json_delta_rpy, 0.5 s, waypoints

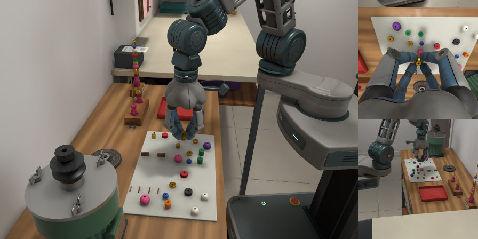R 494 74 111, 0 0 -100, 82 58 0, 20, tips 0 -18 157, 20 0 157, 0 20 157, -19 0 158. Base. Camera 571 719 555, -8 -84 -53, -100 9 1

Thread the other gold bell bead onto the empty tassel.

{"arm": {"position": {"x": 60.5, "y": -92.4, "z": 58.4}, "rotation": {"roll": -0.3, "pitch": 0.1, "yaw": -0.1}, "grip": 0.03, "thumb": {"thumb_x": 0.0, "thumb_y": 1.2, "thumb_z": -0.6}, "index": {"index_x": -2.7, "index_y": 0.0, "index_z": -1.2}, "middle": {"middle_x": 0.0, "middle_y": -3.6, "middle_z": -1.4}, "ring": {"ring_x": 3.6, "ring_y": 0.0, "ring_z": -1.4}}}
